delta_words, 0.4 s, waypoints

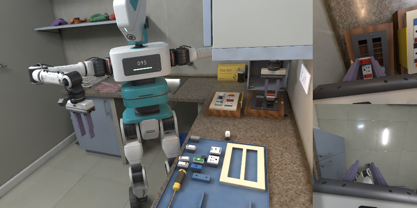R -367 492 878, 0 100 0, -87 0 49, 46. L 649 570 1290, 0 100 0, -90 0 44, 44. Base. Camera 666, -4 39 92, 99 11 0

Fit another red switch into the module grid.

R right 0 L left 1 down 17 near 1 tipaway 0 close 10 B500500500
